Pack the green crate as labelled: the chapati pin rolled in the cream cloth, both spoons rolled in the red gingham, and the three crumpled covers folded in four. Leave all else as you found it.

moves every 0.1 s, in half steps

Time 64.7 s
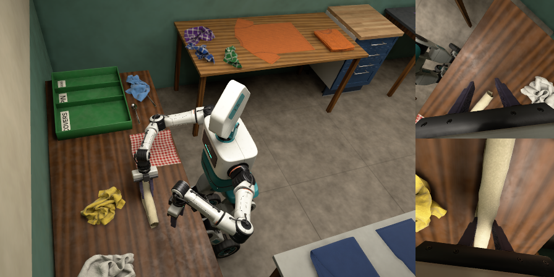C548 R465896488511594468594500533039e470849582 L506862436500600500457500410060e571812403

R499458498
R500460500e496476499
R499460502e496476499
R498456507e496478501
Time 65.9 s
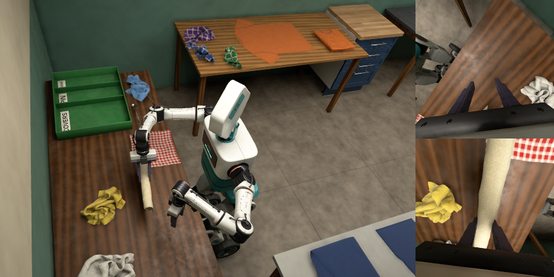C548 R461870496507594466598500520039e467835586 L506862436500600500457500410060e571812403

R483496532500532500500
R483496532500532500500
R483496532502530499500
R483496532501530498500
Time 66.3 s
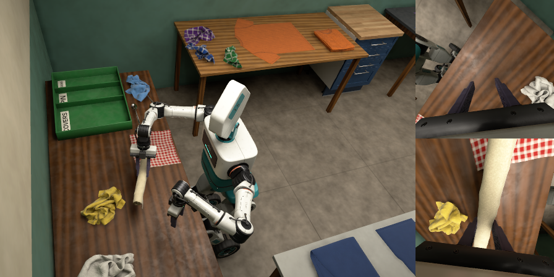C548 R457869503498594466600500496039e467836594 L506862436500600500457500410060e571812403

R481496533500530500500
R481496535500530500500
R483494534500532500500e503492530
R483494534500532500500e504488532
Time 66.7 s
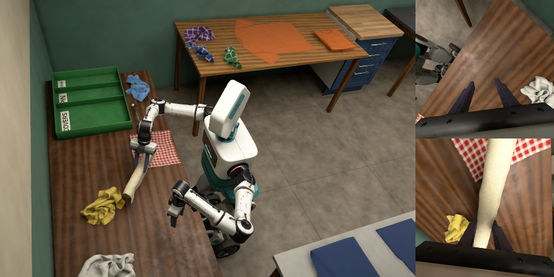C548 R453868511490594467596500472039e468835601 L506861436500600500457500410060e571811403

R483494534500530500500e504492526
R483496532502530499500
R483496532502530499500
R481496535500530500500
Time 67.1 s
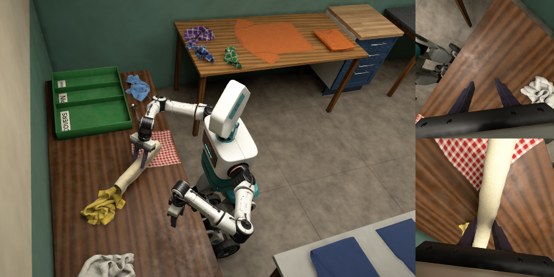C548 R449867519483594471587500450039e469834606 L506862436500600500457500410060e571811403

R482494537500532500500
R484494536500532500500
R483494534500530500500
R483496534502530499500
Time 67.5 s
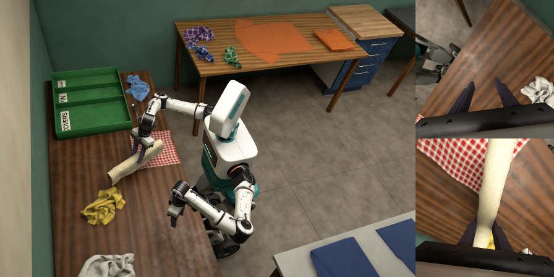C548 R445866527476594475572500431039e470833611 L506862436500600500457500410060e571811403

R483496534500532500500
R483494534500532500500
R484494536500530500500
R484494536500530500500
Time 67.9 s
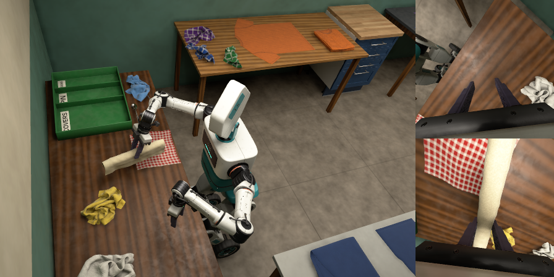C548 R441865535471594481554500416039e471833615 L506862436500600500457500410060e571811403

R484496536502532499500
R483496534502530499500
R485494532501528502500
R492496521501518502500
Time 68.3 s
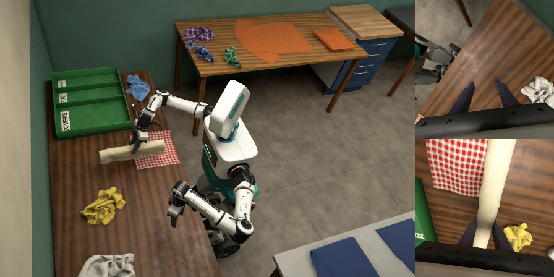C548 R438865542467594489534500406039e472832617 L506862436500600500457500410060e571811403

R498498507500506500500
hold
hold
hold
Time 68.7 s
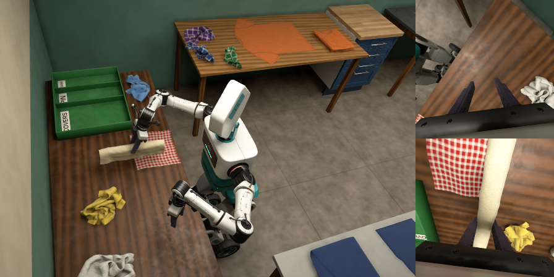C548 R438865542468594489533500406039e472832617 L506862436500600500457500410060e571811403

hold
hold
hold
hold
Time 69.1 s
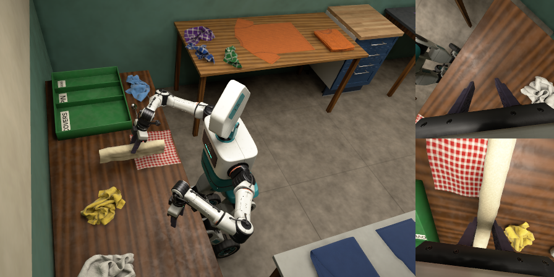C548 R438865542468594489533500406039e472832617 L506862436500600500457500410060e571811403

hold
hold
hold
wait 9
B499500498
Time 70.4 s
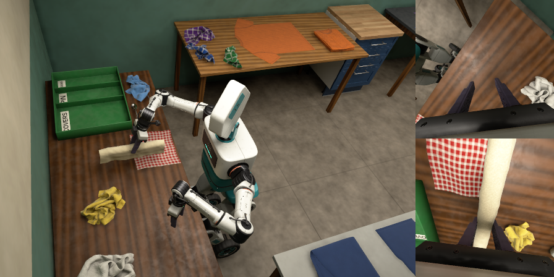C548 R438865542468594489533500406039e472832617 L506862436500600500457500410060e571811403

B499500496
B499500493
B499500491
B499500489
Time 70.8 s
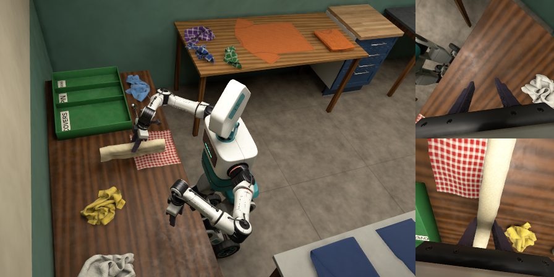C548 R438865545467594490531500405039e474832619 L505862438500600500455500411060e569811403

B499500487
B499500485
B499500484
B499500484
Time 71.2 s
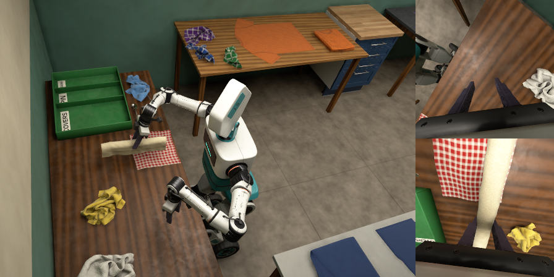C548 R439865551467594491527500404039e478832624 L501862442500600500451500413060e564811404

B498500484
B498500484
B499500485
B499500486
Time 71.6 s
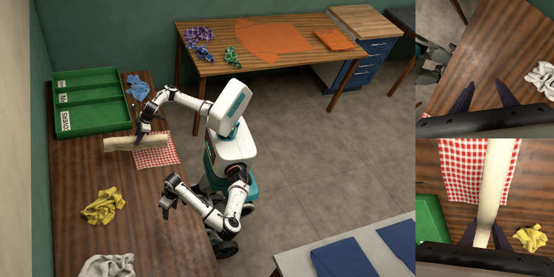C548 R441865558467594493522500402039e483832629 L497861446500600500447500415060e558811405

B499500488
B499500490
B499500492
B500500494
